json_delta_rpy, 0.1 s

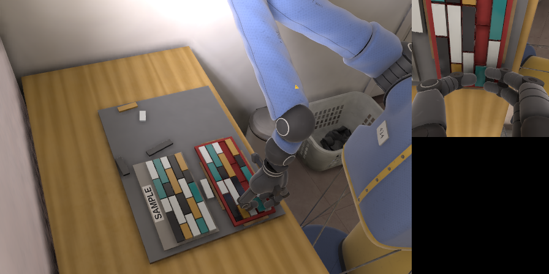R 473 52 34, 0 0 -100, -92 -38 0, 14, tips 0 -19 159, 15 18 160, -15 18 160. Base. Camera 742 637 1033, -9 -64 -76, -100 3 9

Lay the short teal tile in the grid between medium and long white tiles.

{"arm": {"position": {"x": 0.5, "y": 1.1, "z": -0.5}, "rotation": {"roll": 0.0, "pitch": 0.0, "yaw": -0.5}, "grip": 0.00}}
